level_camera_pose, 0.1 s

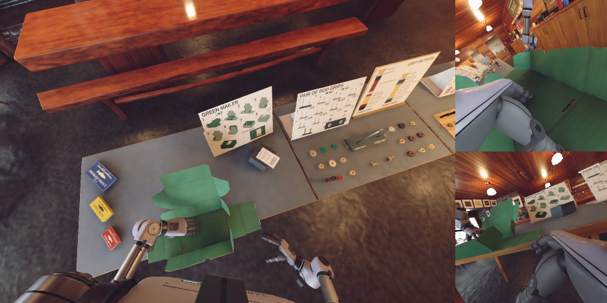R 198 909 -175, -87 49 -2, -13 -21 97, 96, tips 15 -12 123, 26 105 125, 5 107 125, -16 106 122, -40 102 103. L -217 882 -89, 12 99 -6, -99 12 -4, 96, tips 43 31 111, 26 -105 125, 5 -106 125, -16 -106 122, -40 -102 103. Base. Head 8 68. Camera 1693, 0 93 37, 100 0 0
R549727206413549498487479597096t500500500i500500500m500500500r500500500l500500500 L446721228512599494401512496096t500500500i500500500m500500500r500500500l500500500 B500500500 E500500

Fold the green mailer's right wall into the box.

R547731207408539501494483598096i500501500r500499500 Lt499503497i500499500l500499500 E499500
